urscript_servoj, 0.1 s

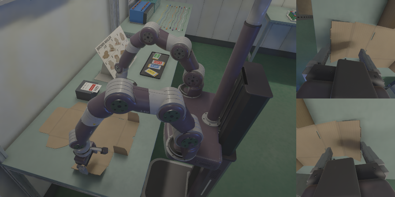R joints 2 35 26 92 18 28 -19, 462 -169 842, 0 15 -99, 3 -99 -15, 91. L joints 17 32 33 86 15 32 -29, 452 278 842, 1 -14 -99, 1 -99 14, 92. Torso joints 687. Base. Camera 129 670 1679, 14 -72 -68, -97 -24 6
servoj([0.0317, 0.6098, 0.4470, 1.6117, 0.3125, 0.4957, -0.3339]) # right
rq_move(7) # right
servoj([0.2984, 0.5563, 0.5723, 1.4967, 0.2585, 0.5579, -0.5118]) # left
rq_move(7) # left
set_torso([0.687])
set_base([0.000, 0.000, 0.0000])

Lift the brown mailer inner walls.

servoj([0.0685, 0.5840, 0.4528, 1.6060, 0.4275, 0.5548, -0.4645]) # right
rq_move(10) # right
servoj([0.3368, 0.5482, 0.5616, 1.4820, 0.3515, 0.6446, -0.6188]) # left
rq_move(10) # left
set_base([0.000, 0.000, -0.0001])
